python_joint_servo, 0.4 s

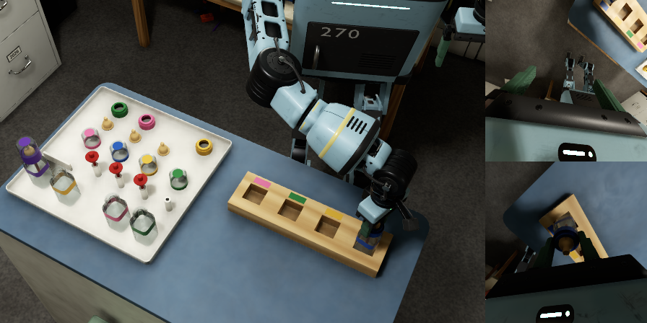R joints 107 -5 -107 61 97 -75 18, 520 60 912, 0 -1 -100, 73 -68 0, 46. L joints 132 53 -71 134 127 -105 89, 272 206 1197, 0 0 -100, 0 -100 0, 110. Torso joints 470. Base. Camera 1187 -163 2019, -59 -7 -81, -12 99 0
right.servo_j([1.872, -0.082, -1.865, 1.072, 1.698, -1.315, 0.319])
right.gripper.move(0.046)
left.servo_j([2.298, 0.917, -1.247, 2.335, 2.218, -1.830, 1.548])
left.gripper.move(0.110)
torso.move(0.470)
base.move(0.000, 0.000, 0.000)

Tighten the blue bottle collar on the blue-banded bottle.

right.servo_j([1.890, -0.089, -1.911, 1.077, 1.730, -1.279, 1.215])
right.gripper.move(0.038)
left.servo_j([2.296, 0.918, -1.248, 2.334, 2.217, -1.830, 1.546])
